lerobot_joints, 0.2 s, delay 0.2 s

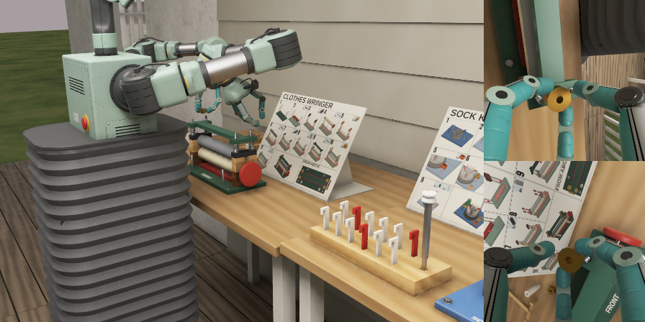R joints 105 24 -95 133 -150 125 78, 449 -99 223, 52 -15 -84, -81 21 -54, 29, tips 0 -21 145, 21 10 146, -21 10 146. L joints 99 46 -93 96 -92 119 -138, 415 199 221, -45 -29 -85, -74 -41 53, 27, tips 0 20 145, 20 -10 146, -20 -10 146. Torso joints 323. Base. Camera -435 -1464 566, 50 82 -28, 85 -53 -3
{"right_j1.pos": 105.3, "right_j2.pos": 24.0, "right_j3.pos": -94.6, "right_j4.pos": 132.8, "right_j5.pos": -150.1, "right_j6.pos": 124.9, "right_j7.pos": 77.6, "right_grip.pos": 20, "right_thumb_x.pos": 0.0, "right_thumb_y.pos": -20.9, "right_thumb_z.pos": 144.8, "right_index_x.pos": 20.6, "right_index_y.pos": 9.9, "right_index_z.pos": 145.9, "right_middle_x.pos": -20.9, "right_middle_y.pos": 10.5, "right_middle_z.pos": 145.8, "left_j1.pos": 98.8, "left_j2.pos": 45.8, "left_j3.pos": -93.0, "left_j4.pos": 95.6, "left_j5.pos": -91.9, "left_j6.pos": 118.5, "left_j7.pos": -138.2, "left_grip.pos": 19, "left_thumb_x.pos": 0.0, "left_thumb_y.pos": 19.8, "left_thumb_z.pos": 144.9, "left_index_x.pos": 20.4, "left_index_y.pos": -10.5, "left_index_z.pos": 145.6, "left_middle_x.pos": -20.2, "left_middle_y.pos": -9.7, "left_middle_z.pos": 146.0, "t1.pos": 323.1, "forward.pos": 0.0, "left.pos": 0.0, "turn_left.pos": 0.0}

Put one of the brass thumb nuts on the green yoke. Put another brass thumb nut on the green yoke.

{"right_j1.pos": 105.1, "right_j2.pos": 23.7, "right_j3.pos": -94.5, "right_j4.pos": 132.9, "right_j5.pos": -150.2, "right_j6.pos": 124.8, "right_j7.pos": 78.4, "right_grip.pos": 10, "right_thumb_x.pos": 0.0, "right_thumb_y.pos": -21.8, "right_thumb_z.pos": 145.5, "right_index_x.pos": 16.9, "right_index_y.pos": 9.5, "right_index_z.pos": 144.6, "right_middle_x.pos": -18.2, "right_middle_y.pos": 10.9, "right_middle_z.pos": 144.8, "left_j1.pos": 98.8, "left_j2.pos": 45.8, "left_j3.pos": -93.0, "left_j4.pos": 95.6, "left_j5.pos": -91.9, "left_j6.pos": 118.5, "left_j7.pos": -138.1, "left_grip.pos": 9, "left_thumb_x.pos": 0.0, "left_thumb_y.pos": 19.8, "left_thumb_z.pos": 144.8, "left_index_x.pos": 15.8, "left_index_y.pos": -9.4, "left_index_z.pos": 144.0, "left_middle_x.pos": -15.3, "left_middle_y.pos": -9.0, "left_middle_z.pos": 144.3, "t1.pos": 323.2, "forward.pos": 0.1, "left.pos": -0.1, "turn_left.pos": 0.0}
